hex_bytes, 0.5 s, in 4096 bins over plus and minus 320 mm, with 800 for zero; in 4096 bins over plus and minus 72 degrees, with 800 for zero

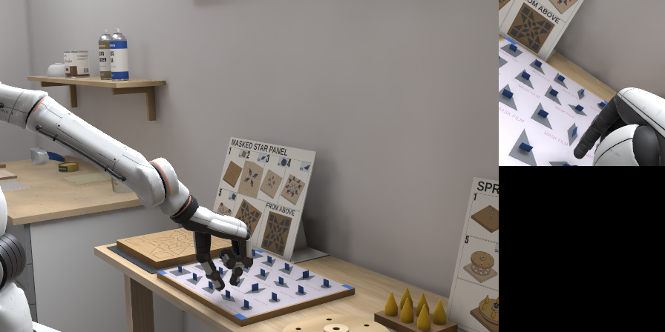R -62 506 1467, 10 99 5, 89 -11 44, 2, tips 22 49 177, 23 83 178, 9 62 106, -14 57 94, -30 55 85. Base. Camera 563, 0 17 99, 100 3 0

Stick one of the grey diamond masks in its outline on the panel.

80A7FA8607F4804800FFF7FC8318008027D5801800800800800800800800800800800800800
